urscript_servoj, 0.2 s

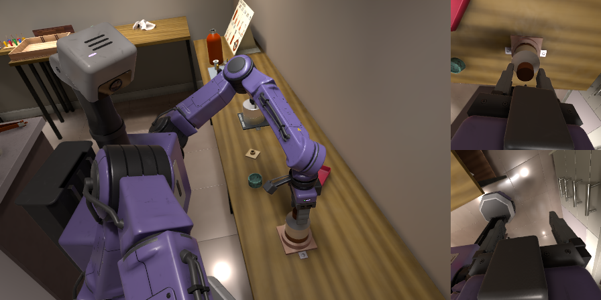R joints 160 -16 -62 108 53 -93 -38, 329 -492 290, 0 0 -100, 0 -100 0, 94. L joints 123 28 65 106 -38 -90 101, 451 67 134, 0 0 -100, 12 -99 0, 49. Torso joints 684. Base. Camera 337 -438 800, -11 76 -65, 99 6 -9
servoj([2.7985, -0.2718, -1.0772, 1.8781, 0.9236, -1.6185, -0.6627]) # right
rq_move(0) # right
servoj([2.1399, 0.4955, 1.1364, 1.8475, -0.6568, -1.5766, 1.7667]) # left
rq_move(121) # left
set_torso([0.684])
set_base([0.000, 0.000, 0.0000])

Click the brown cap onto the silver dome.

servoj([2.7978, -0.2716, -1.0768, 1.8784, 0.9236, -1.6175, -0.6632]) # right
servoj([2.1419, 0.4960, 1.1367, 1.8475, -0.6520, -1.5785, 1.7665]) # left
set_base([0.000, 0.000, -0.0002])
